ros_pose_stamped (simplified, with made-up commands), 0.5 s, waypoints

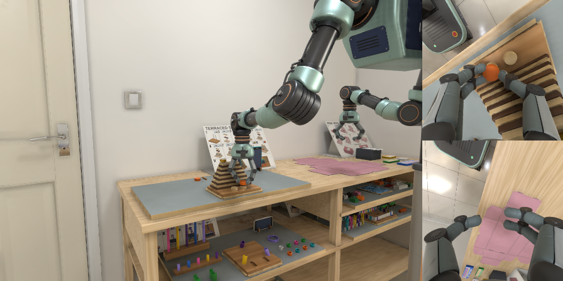R 422 -229 192, 0 0 -100, 87 50 0, 35, tips 0 -26 130, 12 26 131, -12 25 131. L 364 391 70, -1 0 -100, 47 88 -1, 19, tips 0 18 144, 12 -19 146, -12 -18 146. Base. Camera -496 835 326, 93 -34 -10, -34 -94 -2
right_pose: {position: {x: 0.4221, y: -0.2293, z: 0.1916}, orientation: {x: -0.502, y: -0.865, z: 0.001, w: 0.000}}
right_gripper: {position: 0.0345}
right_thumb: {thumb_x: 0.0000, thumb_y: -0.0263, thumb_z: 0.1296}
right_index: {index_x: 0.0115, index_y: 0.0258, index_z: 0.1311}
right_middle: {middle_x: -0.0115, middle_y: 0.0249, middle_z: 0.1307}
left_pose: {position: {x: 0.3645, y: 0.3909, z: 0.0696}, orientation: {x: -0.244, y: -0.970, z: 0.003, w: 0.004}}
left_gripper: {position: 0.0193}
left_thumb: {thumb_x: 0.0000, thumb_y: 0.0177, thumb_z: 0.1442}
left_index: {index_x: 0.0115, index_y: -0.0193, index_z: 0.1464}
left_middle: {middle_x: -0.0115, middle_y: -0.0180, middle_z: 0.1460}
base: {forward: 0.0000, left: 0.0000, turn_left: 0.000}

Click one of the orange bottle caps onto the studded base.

right_pose: {position: {x: 0.4218, y: -0.2297, z: 0.1915}, orientation: {x: -0.505, y: -0.863, z: 0.001, w: 0.000}}
right_gripper: {position: 0.0346}
right_thumb: {thumb_x: 0.0000, thumb_y: -0.0262, thumb_z: 0.1296}
right_index: {index_x: 0.0115, index_y: 0.0253, index_z: 0.1310}
right_middle: {middle_x: -0.0115, middle_y: 0.0249, middle_z: 0.1306}
left_pose: {position: {x: 0.3645, y: 0.3893, z: 0.0641}, orientation: {x: -0.243, y: -0.970, z: 0.002, w: 0.005}}
left_gripper: {position: 0.0047}
left_thumb: {thumb_x: 0.0000, thumb_y: -0.0076, thumb_z: 0.1323}
left_index: {index_x: 0.0115, index_y: 0.0033, index_z: 0.1373}
left_middle: {middle_x: -0.0115, middle_y: 0.0028, middle_z: 0.1369}
base: {forward: 0.0002, left: 0.0006, turn_left: 0.000}
